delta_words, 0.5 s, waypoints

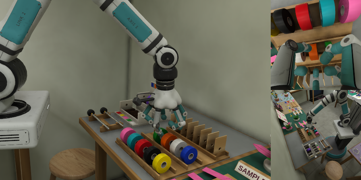R 116 373 819, 8 100 5, 55 -8 83, 59, tips 0 -30 144, 25 -8 109, 16 22 109, -32 45 147, -26 -9 108. Base. Camera 448, 1 28 96, 100 -4 0

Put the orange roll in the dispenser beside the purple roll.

R down 35 away 1 tipaway 0 open 1t500500500i500500500m500499500r500500500l500500500 B500500500
